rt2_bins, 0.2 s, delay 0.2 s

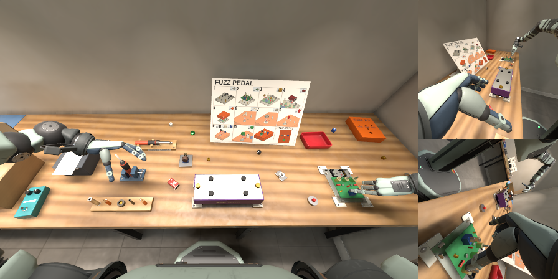R 344 -562 78, 37 11 -92, -11 99 8, 60, tips 12 -10 103, 13 88 104, 5 37 64, -8 34 55. L 354 238 225, -56 -51 -66, -67 75 -1, 81, tips 13 10 103, 18 -89 104, 3 -89 105, -11 -90 102. Base. Head 0 52. Camera 129 -1 644, 62 0 -78, 0 -100 0

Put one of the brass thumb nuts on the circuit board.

0 134 130 131 126 128 126 64 128 128 128 128 128 128 128 128 128 128 128 128 128 128 128 128 128 128 0 128 128 128 128 128 128 128 128 128 128 128 128 128 128 128 128 128
